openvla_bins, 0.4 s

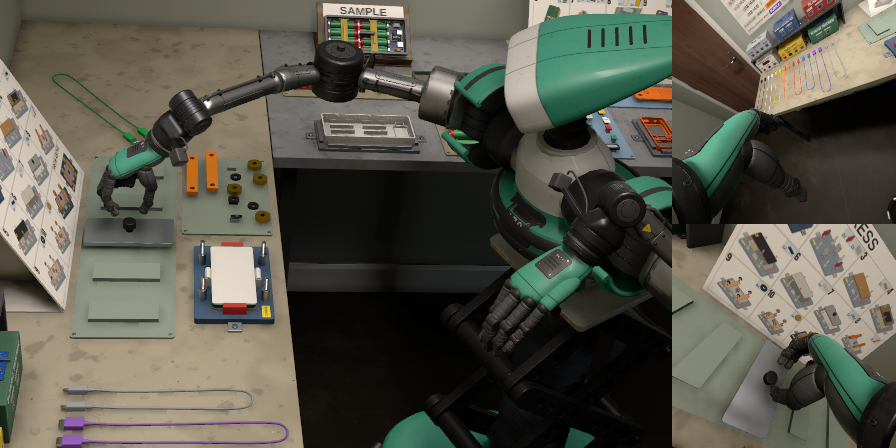R -373 -30 2022, -11 80 60, -99 -2 -15, 35, tips 15 22 124, 24 72 125, 6 72 126, -10 40 66, -22 39 60. L 257 143 1553, -10 80 59, 88 -20 43, 96, tips 15 12 123, 21 -106 124, 4 -106 125, -13 -107 122, -28 -104 102. Base. Camera 1247, 10 -81 -58

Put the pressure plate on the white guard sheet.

129 136 131 124 129 125 92 128 128 128 128 128 128 128 128 128 128 128 128 128 128 128 128 128 128 128 128 128 255 128 128 128 128 128 128 128 128 128 128 128 128 128 128 128 128 128 128
